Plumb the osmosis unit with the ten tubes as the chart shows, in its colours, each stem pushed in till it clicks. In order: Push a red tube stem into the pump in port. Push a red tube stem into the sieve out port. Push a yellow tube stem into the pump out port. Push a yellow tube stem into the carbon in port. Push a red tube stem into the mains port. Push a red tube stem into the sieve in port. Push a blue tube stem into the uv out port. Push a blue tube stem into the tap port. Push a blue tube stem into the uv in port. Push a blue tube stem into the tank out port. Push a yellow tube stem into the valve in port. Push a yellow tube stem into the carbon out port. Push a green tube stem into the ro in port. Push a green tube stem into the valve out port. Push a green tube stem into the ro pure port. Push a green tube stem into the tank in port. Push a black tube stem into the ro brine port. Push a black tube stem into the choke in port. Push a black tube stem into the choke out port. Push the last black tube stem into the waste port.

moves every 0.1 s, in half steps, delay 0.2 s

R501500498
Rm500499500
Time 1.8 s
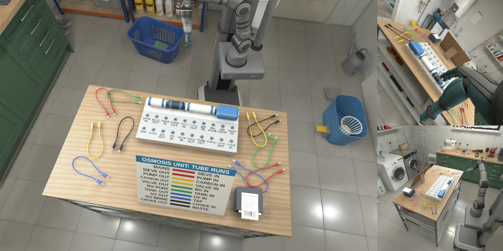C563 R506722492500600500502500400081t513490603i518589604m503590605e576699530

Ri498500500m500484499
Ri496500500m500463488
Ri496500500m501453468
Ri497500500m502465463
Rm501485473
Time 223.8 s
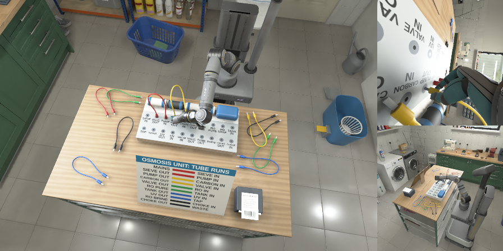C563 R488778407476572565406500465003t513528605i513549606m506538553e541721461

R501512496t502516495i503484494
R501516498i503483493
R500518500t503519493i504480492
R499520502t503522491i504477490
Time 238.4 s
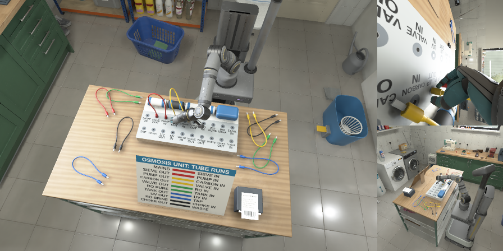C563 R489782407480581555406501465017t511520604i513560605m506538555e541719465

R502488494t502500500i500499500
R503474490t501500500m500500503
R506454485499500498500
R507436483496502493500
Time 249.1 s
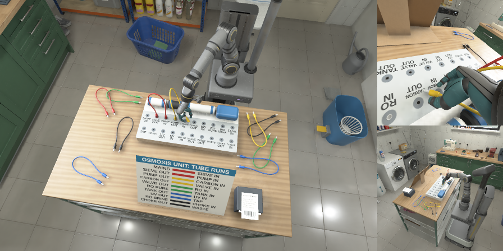C563 R504779405538590478414525456018t513518604i513560606m505537562e553706489

hold
R500500500
hold
hold
Rt500505500i500494500
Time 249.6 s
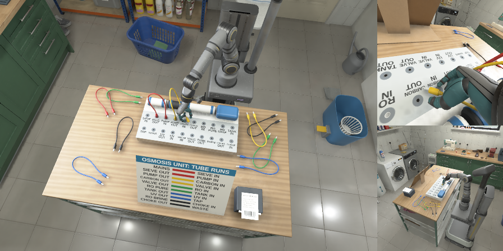C563 R504780405538590478414525456018t513518604i513560606m505537562e553706489

hold
Rt500505500i500494500
Rt499504500i500494500
Rt499504500i500494500
Rt499504500i500494500
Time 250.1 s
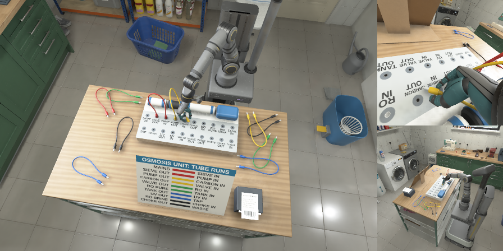C563 R504780405538590478414525456010t513523604i513554606m505537562e553706489

Rt500504500i501493500
Rt501504499i501495498
Rt501512496i502487494m500500498
Rt503521492i504480490m500500497
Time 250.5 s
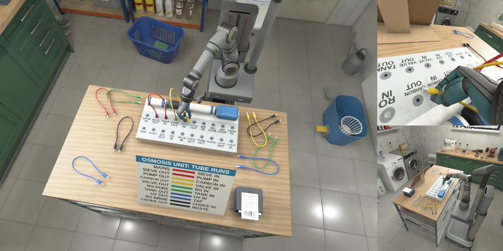C563 R504780405538590478414525456005t512526605i513549607m505537562e553706489

Rt502523491i504479490
Ri504479490m500500497
hold
Rt503522491m500500497
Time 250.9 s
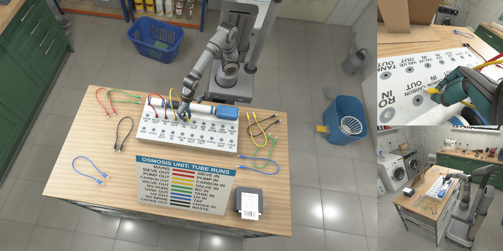C563 R504780405538590478414525456003t513527604i514548605m505537560e553706489

hold
hold
R498478499i504478490m500500498
R498456501502498501500
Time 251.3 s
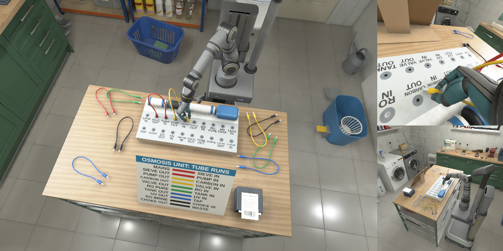C563 R504780405538590478414525456002t512528604i514548605m505537556e553706489

R496442499516490501500
R497446497533484501500m500500498
R496454493551480504500
R494462492559484511500
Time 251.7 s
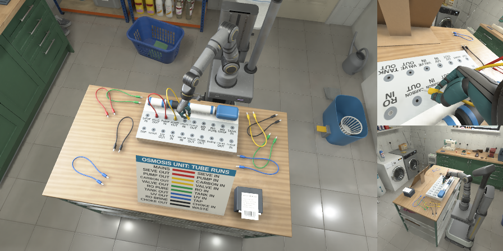C563 R504772406538591487416529454002t512528604i513548606m505537555e553707488

R494468490562488517500
R495472488561492526500
R498472487557496533500
R498476487556498539500
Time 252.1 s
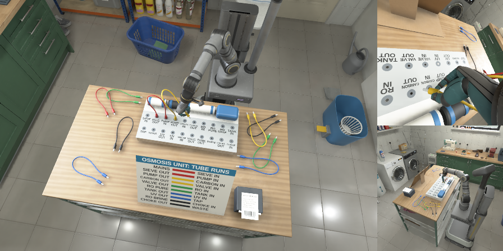C563 R503766406530593523417537459002t512528604i513548606m505537553e544712479

R499488487551500546500
R501502490547500549500
R502514492540500555500e514522450
R505524495534502555500
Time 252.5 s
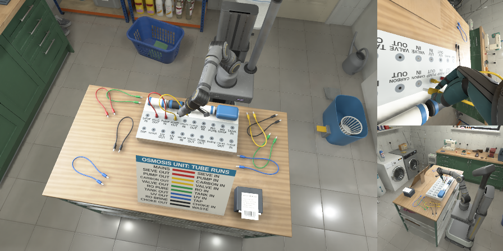C563 R502763404507585552409526469002t512528604i513548606m505537553e544717466

R505534495526502549500
R505540497517500536500
R501546498509500519500
R500544500
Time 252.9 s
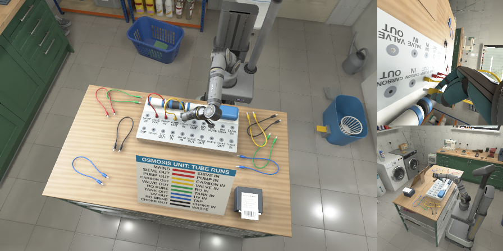C563 R502768404483574566404503473002t512528604i513548606m505537553e546720459

R500532500
hold
hold
hold
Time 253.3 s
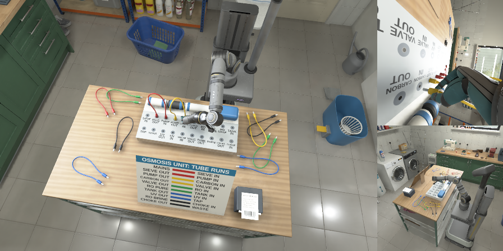C563 R502774404481572567404500473002t512528604i513548606m505537553e546721458

hold
Rt504521491m500500499
hold
R498500499
R497502497
R493506494
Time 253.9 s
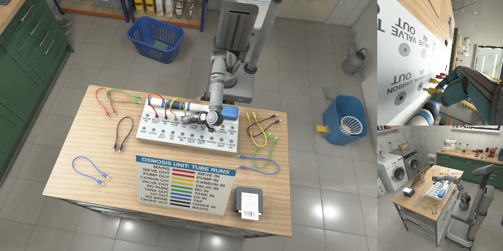C563 R502774404481572567404500473002t513528604i513548606m505538553e546721458

R493508494
hold
R498506499
hold
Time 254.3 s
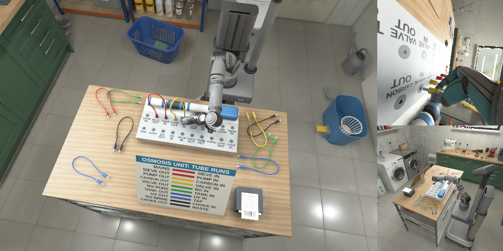C563 R501775403481572567404500473002t513528604i513548606m505538553e546722457

R499506502
R498508501
R498508501
R498508501
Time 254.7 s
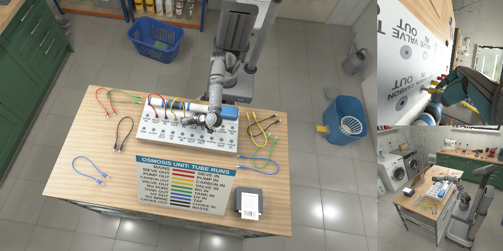C563 R501776404481572567404500473002t513528604i513548606m505538553e545722457

hold
R499506502
R501506498
R504506493
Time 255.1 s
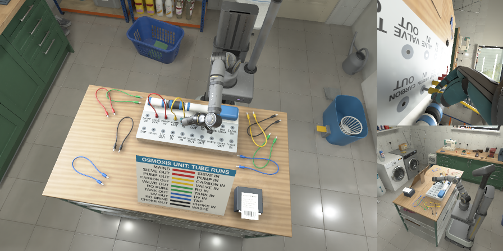C563 R501777404481572567404500473002t513528604i513548606m505538553e545723457

R505506495
R503506503
R499506510
R497502512
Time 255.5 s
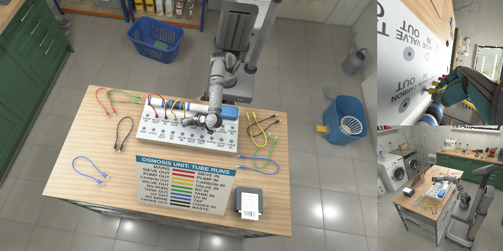C563 R502777403481572567404500473002t513528604i513548606m505538553e545723457

R496502505
R498502499
R499502496
hold
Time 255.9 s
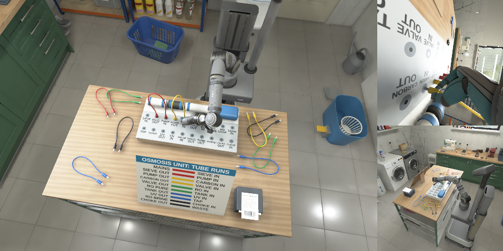C563 R501777405481572567404500473002t513528604i513548606m505538553e545722458

hold
hold
R500502500488500497500t503523490i505474486
R501502502479500494500t504526489i506472485
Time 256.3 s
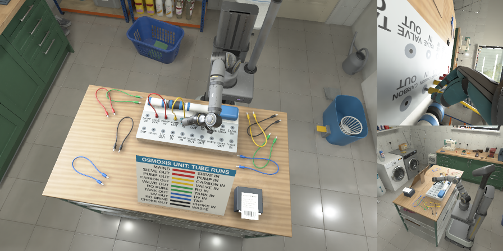C563 R501778404481572567404500473002t513528604i513548606m505538553e545722457

R501504504479500494500t504526488i506472484
R501506504
R499512502
R500514500
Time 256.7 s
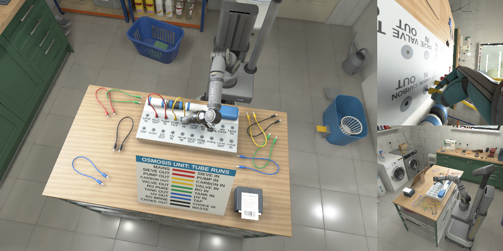C563 R501778405483579559404500473002t513528604i513548605m505538553e546719461

R500516500
R501516498
R502518499
R504520499
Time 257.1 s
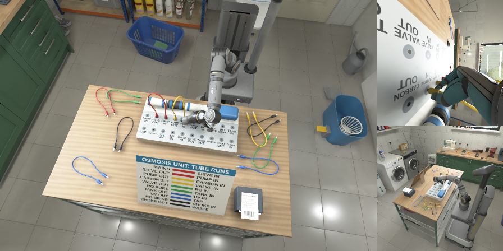C563 R501779405483579559404499473002t512528604i513548605m505538553e546720461

R506522502
R503526503
R503524503
R501526504
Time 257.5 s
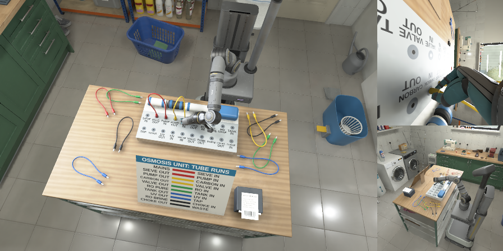C563 R502781404483579559404499473001t511529603i513549606m505538553e546720460

hold
R499522504
R499518502
hold
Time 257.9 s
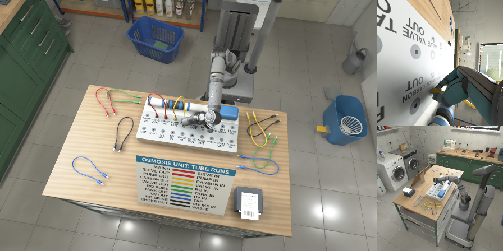C563 R502782404482579559404499473001t510530603i513549606m505537553e545720460

R499512502
R498506499
R498504499
hold
Rt505526488
hold
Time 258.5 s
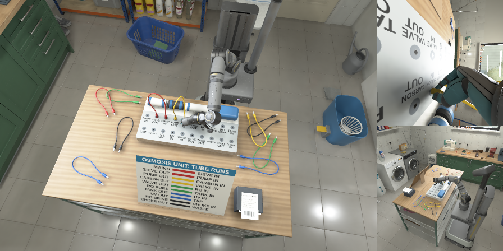C563 R502782404483579559404499473001t510529603i513549606m505537553e545720460

hold
Rt503514495i503484494
Rt501500500i500499500
Rt501499500i500501500
Rt500499500i499501500
Rt501499500i500501500
Rt500498500i499502500
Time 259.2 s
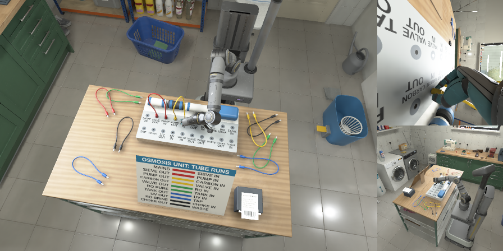C563 R502782404483579559404500473005t510527603i513551606m505537553e545720460

Rt502491500i500509499m500499504
R500500500t502490501i500509499
Rt502494501m500498504
Ri500502500m500500505
R501492498m500500505
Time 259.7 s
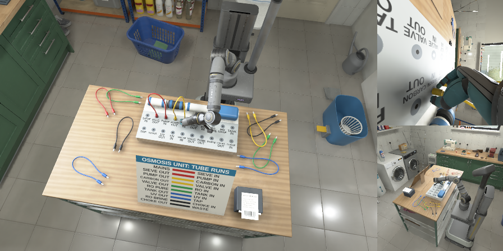C563 R502783404483579559404500473016t512519604i513559605m505536556e545720460

R502480492m500501504
R505462489m500500502e500500500
R508446488m500501501e502498501
R509436492503494488500
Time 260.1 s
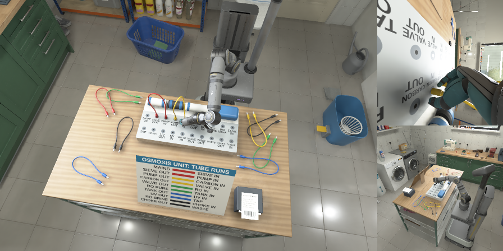C563 R502781404483579559404500473018t512518605i513560605m505536561e546720460

R511436499511486470500
R512438508511478453500m500500501
R515438515508472444500
R516434517500470442500
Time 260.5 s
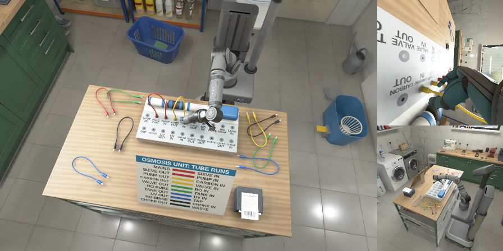C563 R504770403488578561406511468018t512518605i513560605m505537562e545719462

R518432518496470441500
R518434518490470439500
R518434518486472440500
R517434519481474441500
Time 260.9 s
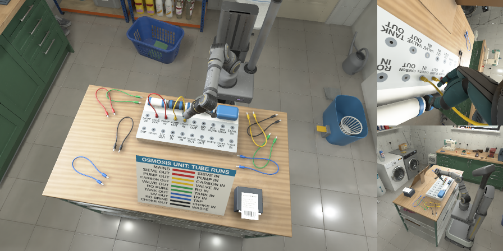C563 R508759405505579561423542452018t512518605i513560605m505536562e543717467

R517434519479476442500
R519436520475478441500
R519438522471480442500e464510523
R521442527466484443500e467504536
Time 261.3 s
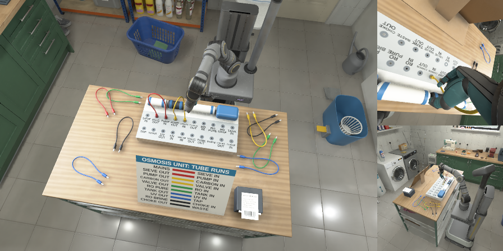C563 R512747409525581554450558436018t512518605i513560605m505536562e540717471

R522444533463488446500e472496554
R525456543459492447500
R527478551456496450500
R525508557451500453500
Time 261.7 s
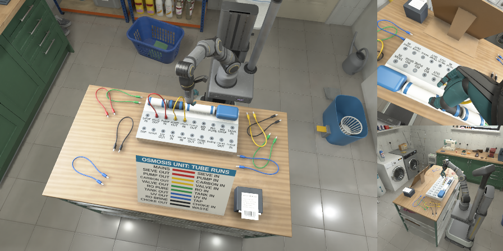C563 R516736413547579541477555420018t512518605i513560605m505536562e535716480

R520536555448506456500
R506554545446512462500
R490556535445518468500
R476536520449520475500
